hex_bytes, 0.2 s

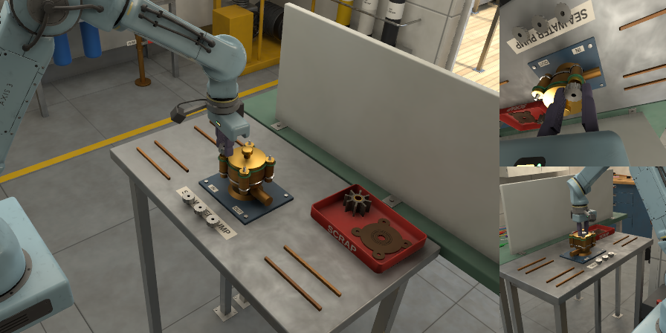R -34 598 870, 0 100 0, -52 0 85, 24. Base. Camera 717, 3 60 80, 100 -4 0

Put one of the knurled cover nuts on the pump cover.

7C37E98018007FED62CAF800800800
